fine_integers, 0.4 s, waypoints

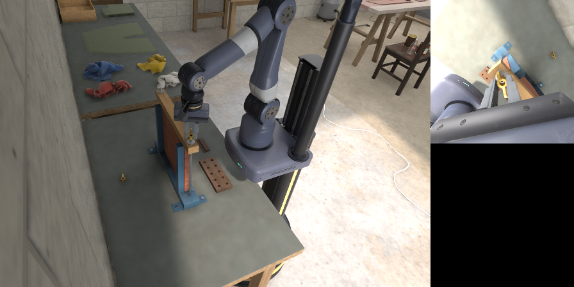R 384 62 1135, 1 0 -100, 91 -42 1, 19. Base. Camera 670 780 1789, -35 -66 -67, -91 41 7
38356,6250,113473,26362,16936,58,1882,0,0,0

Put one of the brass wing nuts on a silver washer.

38333,6229,112538,26358,16933,66,0,-22,1,0
